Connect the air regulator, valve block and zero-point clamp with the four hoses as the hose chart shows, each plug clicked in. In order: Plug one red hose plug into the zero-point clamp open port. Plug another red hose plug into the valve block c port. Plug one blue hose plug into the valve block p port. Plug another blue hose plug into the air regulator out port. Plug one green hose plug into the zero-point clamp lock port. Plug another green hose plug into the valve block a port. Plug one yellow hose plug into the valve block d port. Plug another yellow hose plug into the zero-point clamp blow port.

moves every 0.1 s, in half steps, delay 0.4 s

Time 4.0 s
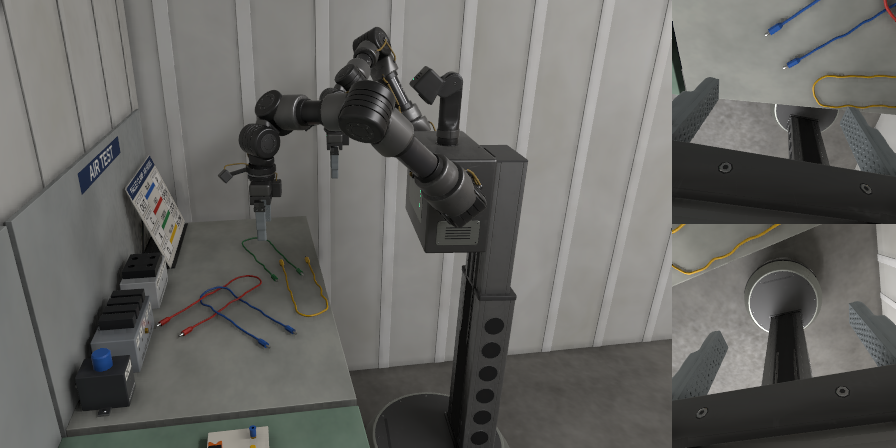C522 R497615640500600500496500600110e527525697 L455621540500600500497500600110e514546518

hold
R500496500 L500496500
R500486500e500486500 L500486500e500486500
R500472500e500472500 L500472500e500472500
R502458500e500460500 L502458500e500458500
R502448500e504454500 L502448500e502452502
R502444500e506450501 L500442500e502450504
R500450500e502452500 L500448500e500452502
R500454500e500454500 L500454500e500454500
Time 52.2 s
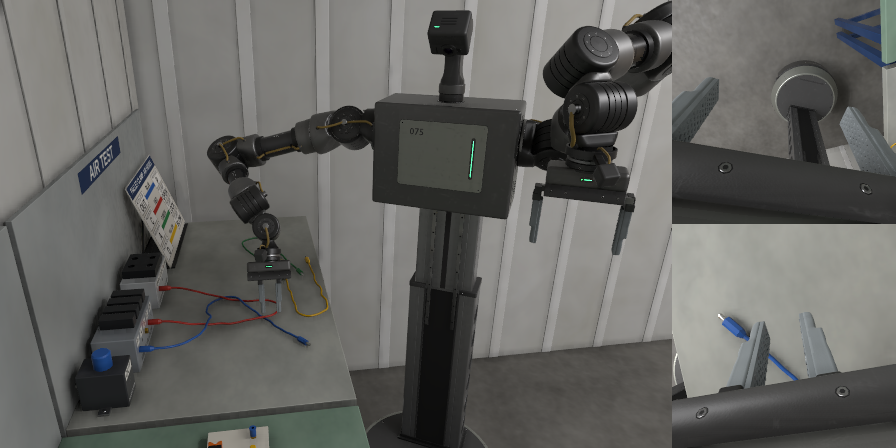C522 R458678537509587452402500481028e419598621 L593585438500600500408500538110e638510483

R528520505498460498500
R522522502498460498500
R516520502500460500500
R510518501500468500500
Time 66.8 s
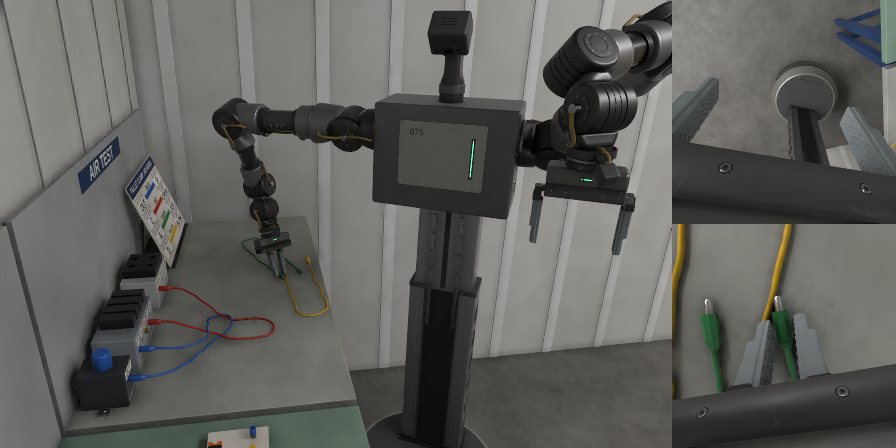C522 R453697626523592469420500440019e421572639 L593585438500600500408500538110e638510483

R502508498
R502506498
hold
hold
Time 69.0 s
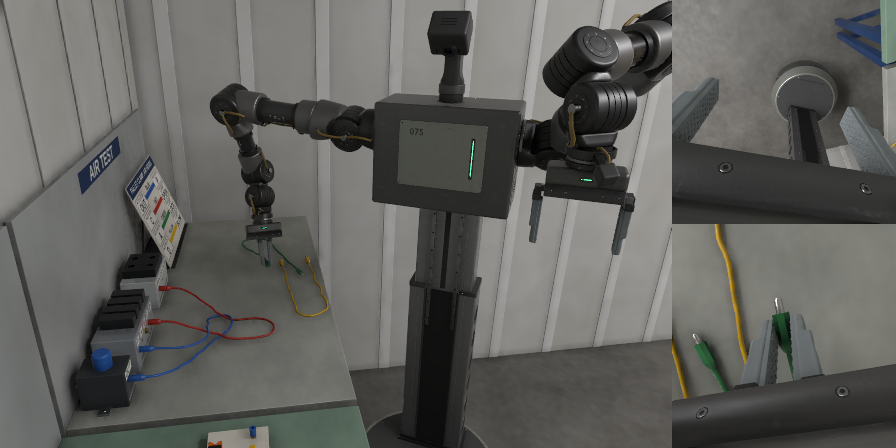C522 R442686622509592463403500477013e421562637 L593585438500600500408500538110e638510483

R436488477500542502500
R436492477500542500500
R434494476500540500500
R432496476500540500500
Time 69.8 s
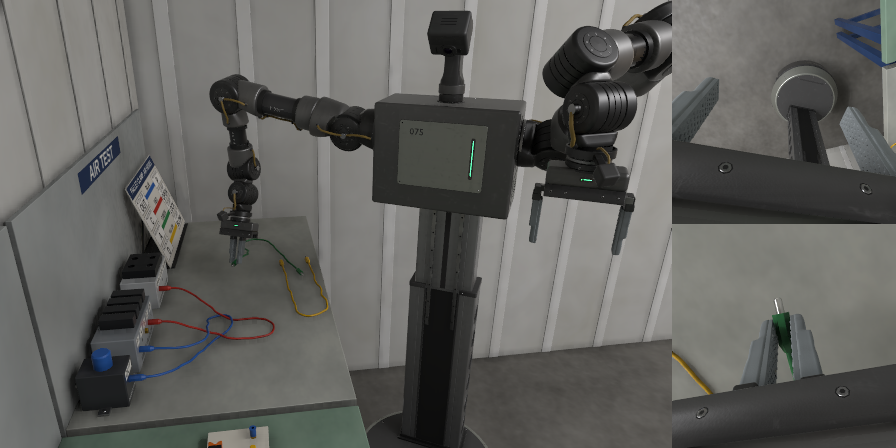C522 R418681613488592463406500533013e422554636 L593585438500600500408500538110e638510483

R436506479500542500500
R436506479500542500500
R438508479500542502500
R442510481500540502500
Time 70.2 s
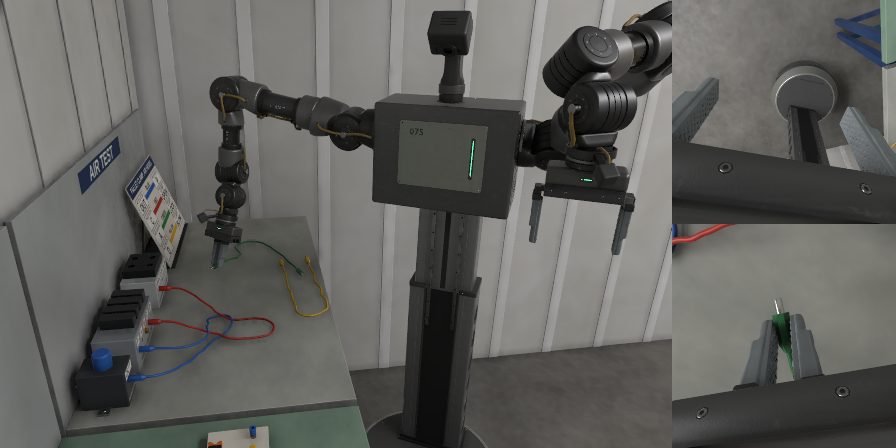C522 R404681608478592469419500558013e422553636 L593585438500600500408500538110e638510483

R448512482500540500500
R449512484500542500500
R455514487502542500500
R459516487502540500500
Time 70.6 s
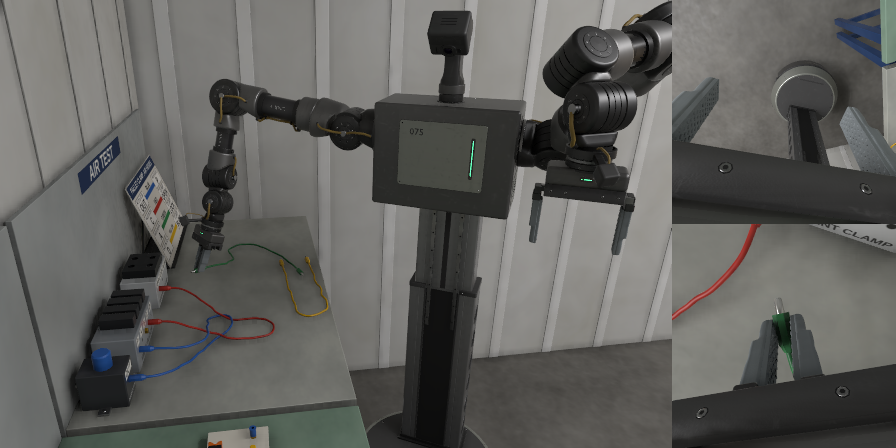C522 R390683603469592477441501581013e421558636 L593585438500600500408500538110e638510483

R465516490500540500500
R473516493500538500500
R484510496500526500500
R494504499
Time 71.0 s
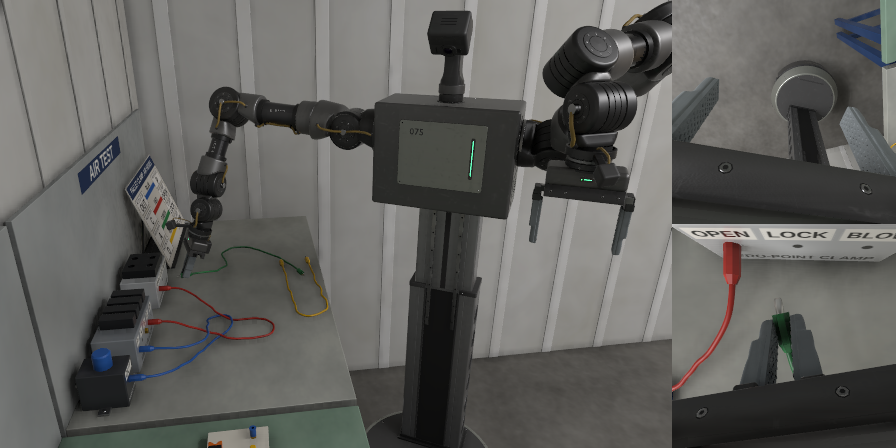C522 R382685600464592485463500593013e420564636 L593585438500600500408500538110e638510483

hold
hold
hold
R487500507
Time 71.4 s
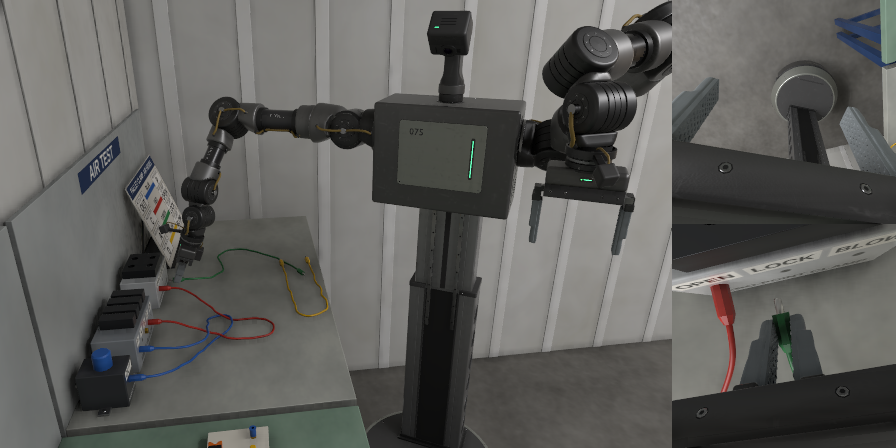C522 R377688599462592493484501599013e420571636 L593585438500600500408500538110e638510483

R474502513500502500500
R473502511
R479500504
R482500498
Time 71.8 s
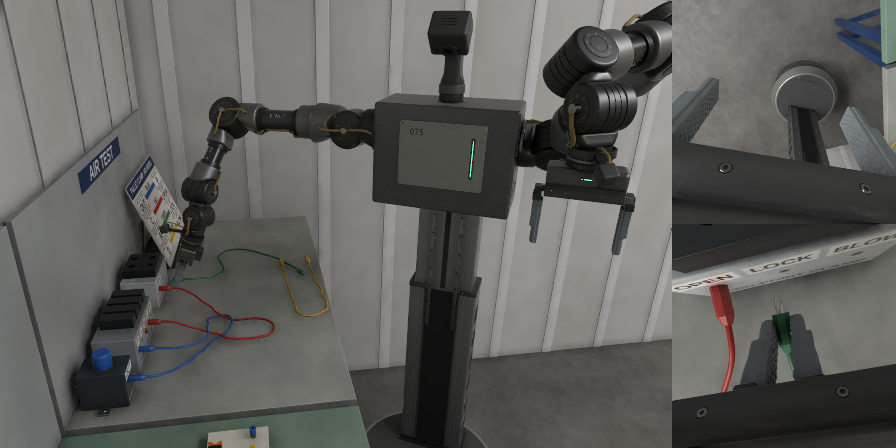C522 R377688599462592493484501599013e420572635 L593585438500600500408500538110e638510483

R480500498502500502500
hold
R488500499500500502500
hold
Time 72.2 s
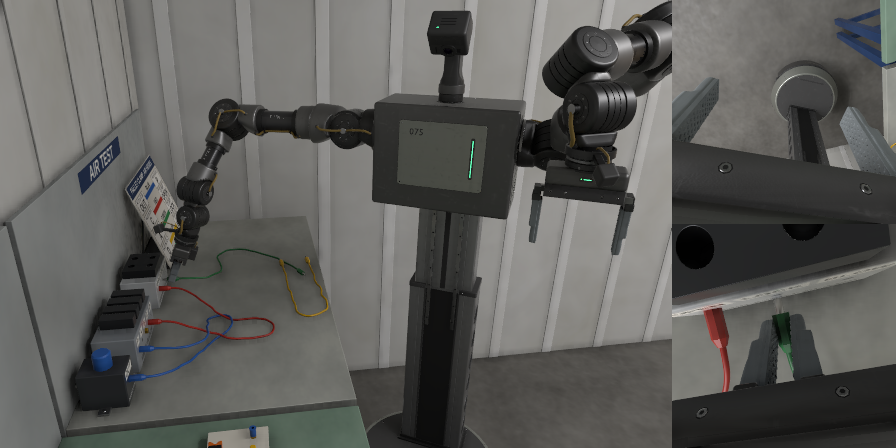C522 R372689601462592494485501599013e420573635 L593585438500600500408500538110e638510483

hold
hold
R484500498500500498500
R476500495500500496500
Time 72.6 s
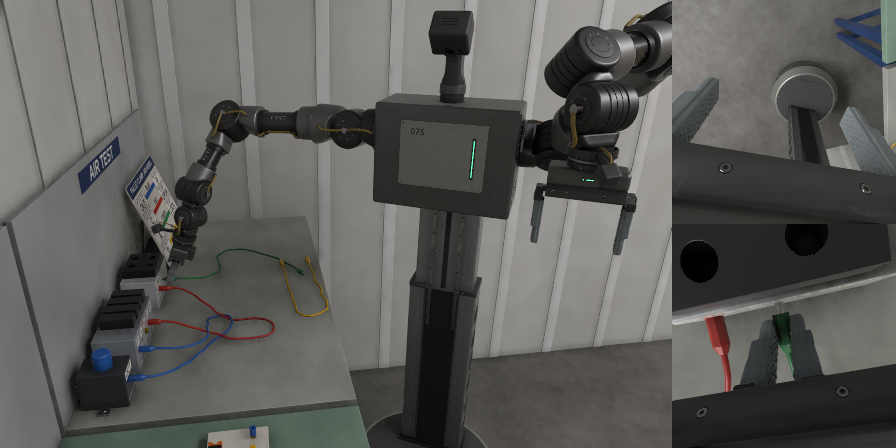C522 R371688601462592494485500599013e420574635 L594585438500600500408500538110e638510483

R472500495
R470500495
R468502496499500508500
R470502497498502514500
